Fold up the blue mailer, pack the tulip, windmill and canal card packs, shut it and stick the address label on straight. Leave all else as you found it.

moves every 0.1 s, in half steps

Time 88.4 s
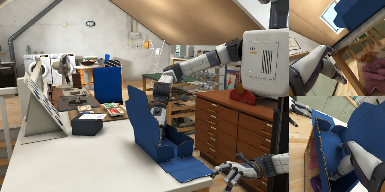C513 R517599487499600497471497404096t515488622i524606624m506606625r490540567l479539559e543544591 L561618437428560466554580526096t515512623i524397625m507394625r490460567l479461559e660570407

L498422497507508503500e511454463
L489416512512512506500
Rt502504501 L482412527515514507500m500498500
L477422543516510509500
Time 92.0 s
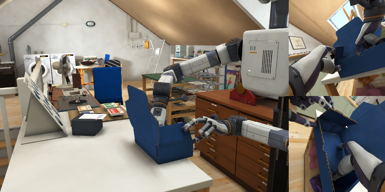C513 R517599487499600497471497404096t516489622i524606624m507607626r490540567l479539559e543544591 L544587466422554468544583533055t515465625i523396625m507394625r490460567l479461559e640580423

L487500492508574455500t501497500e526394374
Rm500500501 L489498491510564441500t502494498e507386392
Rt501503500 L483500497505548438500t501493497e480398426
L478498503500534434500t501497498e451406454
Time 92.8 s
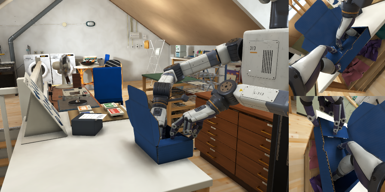C513 R517599487498600497471497404096t516489622i524606624m506607626r490540567l479539559e543544591 L542586467486599500599514501050t517460622i524398625m506393625r490460567l479461559e625544400

Rm500500501 L481474491497516429500t502489495e430480532
Rm500499500 L483482483493538444500e452480522
Rt500502501 L484492474489558466500
L485502469485570486500t498509506
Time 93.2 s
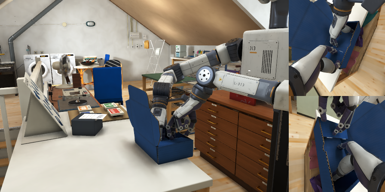C513 R517599487499600498471497404096t516489622i524606624m506606625r490540567l479539559e543543590 L540582464516598491595482473039t519450618i525398625m507395625r490460567l479461559e615539404

Rt500503501 L487510470484574501500
L485512472485576513500t498510505
L482514471491576521500
L481516469500574527500
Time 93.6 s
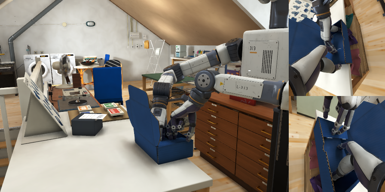C513 R517599487499600498471498404096t516489622i523606624m506606624r490540567l479539559e543543590 L537584458498598479571486431050t516462624i525398625m507395625r490460567l479461559e618537402

Rm501500502 L481520469512570531500
L479526471523564530500
L480530475530552525500
L486534483530532518500
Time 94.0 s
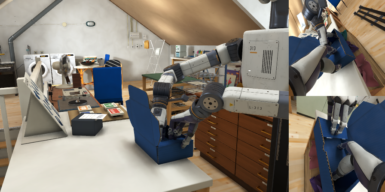C513 R517599487499600498471497404096t516489622i524606624m506607625r490540567l479539559e543544590 L534587455475597497541507409052t516462624i525396625m507394625r490460567l479461559e626542399

Rt500503500 L493536493522514511500
L497538500513504505500
L497532502507502503500
L496522501
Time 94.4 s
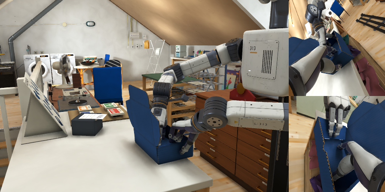C513 R517599487499600497471497404096t516489622i524606624m506607625r490540567l479539559e543544591 L533592455469595510534521408052t516462624i524396625m507394625r490460567l479461559e629548400

hold
hold
Rm500499501 L497508500
Rt499503500
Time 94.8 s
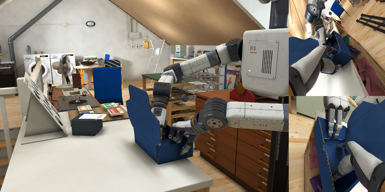C513 R517599487499600497471497404096t516489622i524606624m506607625r490540567l479539559e543544591 L533593455469595510534521408052t516462624i524396625m507394625r490460567l479461559e629548400

Li497504500m497506500
Rt499503501 Li497506501m497518501
Rm501498502 Lm498518500
Lm498513502
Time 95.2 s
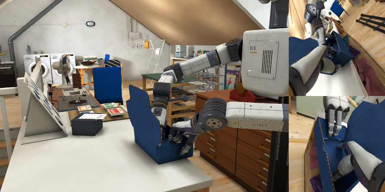C513 R517599487499600497471497404096t515489622i523606624m506607625r490540567l479539559e543544590 L533593456469595510534521408044t516462624i522400625m504406626r490460567l479461559e629549400

Li499503500m500518498
Lt500498499i499502500m500518498
Lt500495498m500518497
Lt500493497m500517496
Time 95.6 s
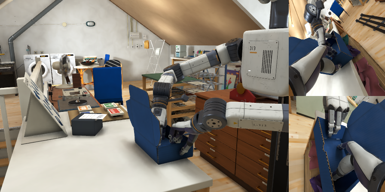C513 R517599487499600497471497404096t516489622i524606624m506606626r490540567l479539559e543544590 L533593456470595510534520408035t516461624i520403625m503419625r490460567l479461559e629549400

Lt501493496m501517495
Rm500499501 Lt501492496m502517495
Lt501491496m502516494
Lt500490496m501516493
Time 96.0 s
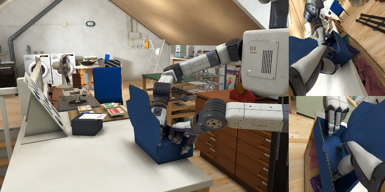C513 R517599487499600497471497404096t516489622i524606624m506606625r490540567l479539559e543544591 L533594455470595509534520408028t517459622i520403625m504430623r490460567l479461559e629549400

Lt500490497m501515493
hold
L496502498496498501500
L497506500486496505500
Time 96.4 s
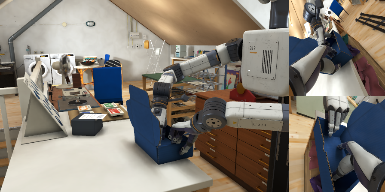C513 R517599487499600497471497404096t515489622i524606624m506606625r490540567l479539559e543544590 L533593455469595507535518408027t517459623i520403625m505431622r490460567l479461559e629548400

L500510503475494510500e502480489
L500514503470492513500
Rt499503500 L500516503472492512500t496504502
Rm501499501
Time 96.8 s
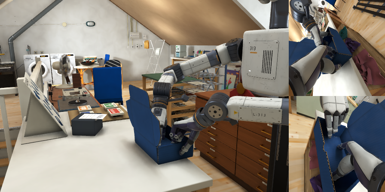C513 R517599487499600497471497404096t515489622i524606624m506607625r490540567l479539559e543544590 L533594456462592490537506407028t516461623i520403625m505432621r490460567l479461559e629545399

L498516497493498500500t496501502
Lt498496500
Lt499491497
Rm500497501
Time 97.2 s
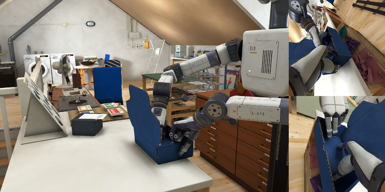C513 R517599487499600498471497404096t516490622i524606624m506607625r490540567l479539559e543544590 L533594456460591487538504408030t513464625i520403625m505434619r490460567l479461559e628545399

Lt499494497i501511501m500511498
Li501518502m500512497
Lt500493496i503517501
Lt501491496i502518499m500512496
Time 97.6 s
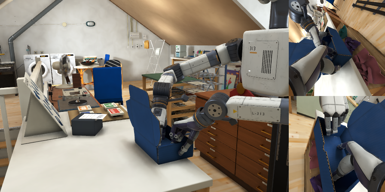C513 R517599487499600498471497404096t515490622i524606624m506607625r490540567l479539559e543544590 L533594457460591487538504408022t512464624i523421627m504434620r490460567l479461559e629545399

Lt502488496i500518498
Rm501497502 Lt503482494i499518497
Lt505478492i498517495
Rm501496502 Lt506475491i499517495
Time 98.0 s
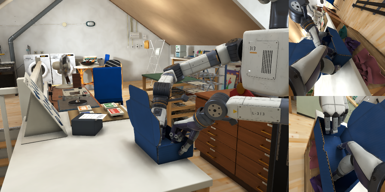C513 R517599487499600498471497404096t515490622i524606624m506607625r490540567l479539559e543544590 L533594457460591487538504408015t512463624i522432626m504435620r490460567l479461559e629545399

Lt506473490
hold
hold
hold
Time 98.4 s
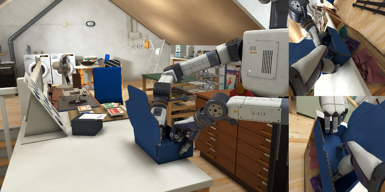C513 R517599487499600498471497404096t515489622i524606624m506607625r490540567l479539559e543544590 L533594456460591487538504408011t513461624i523433626m504435620r490460567l479461559e629545399

hold
Rm501496502 L494510495504500492500t502501500i500502499m502498503
L492508496510502486500t504486495i499508498r500500498l500500499
Lt506471486i498516495m502506501r500500497l500500497
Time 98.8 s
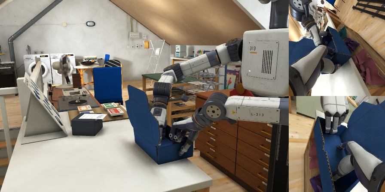C513 R517599487499600497471497404096t515489622i524606624m506607625r490540567l479539559e543544590 L533594456465593491538505408012t514460624i524433625m506433623r490460566l479461559e628545399

Rm501496502 L493508497505502494500t507461477i497522492m500515495
L496508498508504501500i497523492m500515494r500500497
L496506498515506504500m499515493r500500497l501499498
L496502501513506505500t506466480l501499498
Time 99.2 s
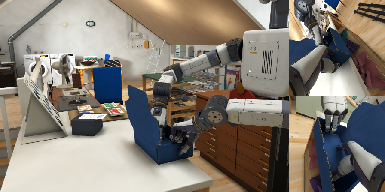C513 R517599487498600497471497404096t515489622i523606624m506606626r490540567l479539559e543544591 L533594455464593498536511407003t514456622i523438624m506437622r490460562l479460556e629546399

Rm501497501 L495502503r500500497l501499498
Ll500500498
L493502505502500499500i498517493m500513493r500499497l500500498
hold
Rm501498501 Lm500514493r500499498l500499498
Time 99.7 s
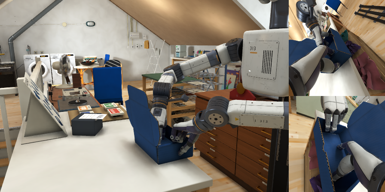C513 R517599487499600497471497404096t515489622i524606624m506606625r490540567l479539559e543544590 L533594455463593499535513407003t514456622i523438625m506437622r490459558l479460553e630546399

L493504505499500498500
L493512507492496496500
Rm501498502 L493520507483494493500t506467480r500499499l500499499
L493528507479492491500
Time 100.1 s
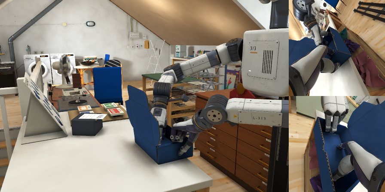C513 R517599487498600498471497404096t515490622i524606624m506606625r490540567l479539559e543544590 L533595455465593493538507408003t514456622i523438624m506438622r490459557l478458551e628545399

L493532507480494489500
L493532505489496491500t507465478i498518493m499510496r499499499
Rt501501500
L494532502
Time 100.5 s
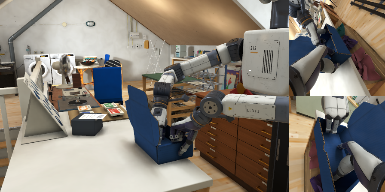C513 R517599487498600498470497405096t514491622i524606624m506607625r490540567l479539559e543544590 L533595455468593483541498409003t513457623i523439624m505438621r490458556l478458551e625544400

hold
Rt502501501
Rm502496501 L494534502t504481491i499509497m500505498
L494536502t500499500i500501500m500501500
L494538502497500495500t500502500i500498500m500498500
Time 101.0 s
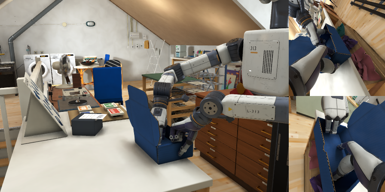C513 R517599487498600498471497404096t514490622i524606624m506606625r490540567l479539559e543544590 L533595456468593483541498409005t513459623i523439624m505439621r489457555l478458551e625544400

Rt502502500 L496534501t500503500i500495501m500495501
Rt502502500m502497501 L497534500497500492500t501514500i500488501m500488502l501501502
Lt502516500i501491501m500491503r501502507l500501503
Lt502516500i501496501m501496503r501504510l501502506
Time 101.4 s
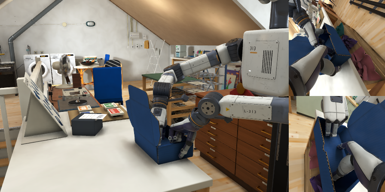C513 R517599487499600498471498404096t515491622i524606624m507607625r490540567l479539559e543544590 L532597457469593482541496409028t514472624i523429625m505429623r490457554l478459552e624544401

Lt501507500r501502514l501501503
Lt501501500r500501512l501501505
Rm502496502 Lt500498501r500500512l501501503
Rt502501501 Lr500500512
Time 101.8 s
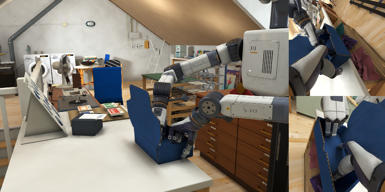C513 R517599487498600498471498404096t515491622i523606624m506607625r490540567l479539559e543544590 L532596457468593481541496409034t515478624i524430626m506429625r491461560l478460557e624544401

Rm502495502 Ll500500502
L497530492501500494500t500504500i500495500m500495500r499498512
L497504492504502495500t500517500i500483500m500483500r499497512l500500501
Rt503501500 L497470492509504496500t500519500i500481500m500481500r499496512e505482489
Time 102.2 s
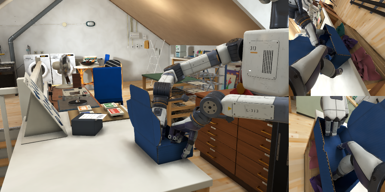C513 R517599487498600498471497404096t515490623i524606624m506606625r490540567l479539559e543544590 L533595456468593482541497409044t515482625i524423626m506423625r490461567l478461559e625544400

L496430491509500496500r499496510e502468486
R501526504 L500398490508494497500r500499500e502452482
R500510503499498498500 L518406473508480494500r500501493
R493494500493500500500 L532430451514466492500r501502491
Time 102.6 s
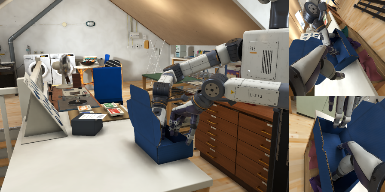C513 R516599487499600497471497404096t517490622i524606624m508605626r490540567l479539559e543544591 L534578454470594486545501411072t515497625i524410626m506409625r490459572l478461560e627536396

R475490496491500501500t501502500m500497501 L541458437518456490500r500501494
R459490494m499502499 L545470435519452489500r500500498
R458496493t498498501m498503499 L547476435519452489500r500500499
R466498490t497496501m499503499 L546478436518452490500
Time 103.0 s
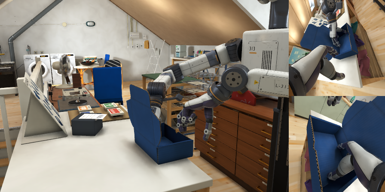C513 R510597486498600493471493405096t518491623i523606624m507604626r490540567l479539559e543543590 L543571441480598491571508430072t515497625i524410626m506409625r490460567l478461560e641532390

R472500488m499502499 L546480436518454490500
R476494490m499502499 L545480435519454489500
R492454496e489470498 L546480433519452489500
R509404506 L544480437518454490500
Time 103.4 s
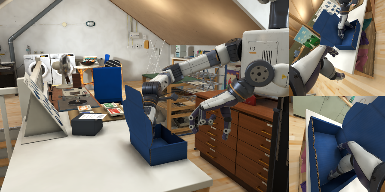C513 R506595484498600493471493404096t515488623i524606624m506606625r490540567l479539559e542542587 L552567428489599499590509458072t515497625i524410626m506409625r490460566l478461559e655527387

R516378530501500502500 L532486458511470495500
R516386555501500504500
R503414588502500506500 L502500499502498499500
R493442615501500509500
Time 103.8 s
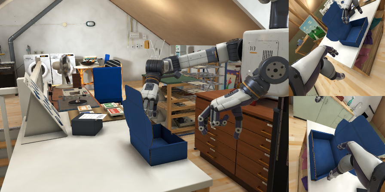C513 R508572494495600493471492405096t515488623i524606624m506607625r490540567l479539559e541531598 L557565423491600503595509471072t515497625i524410626m506409625r490460566l478461559e661525386

R487462631502500510500
R489468630501500512500e545474610
R493480588501500509500e532478570
R496492537
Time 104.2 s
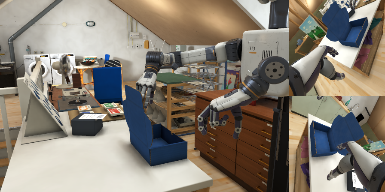C513 R506565517487599494472490405096t515488623i523606624m506607625r490540567l479539559e549527619 L557565423491600503595509471072t515497625i524410626m506409625r490460566l478461559e661525386

hold
hold
hold
hold
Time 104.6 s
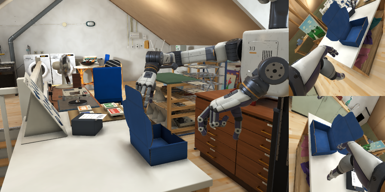C513 R505565518487599494472491404096t515488623i523606624m506607625r490540567l479539559e549526619 L557565423492600503595509471072t515497625i524410626m506409625r490460566l478461559e661525386

hold
R503500500 L501500502
R504498502 L502500503
L505498504
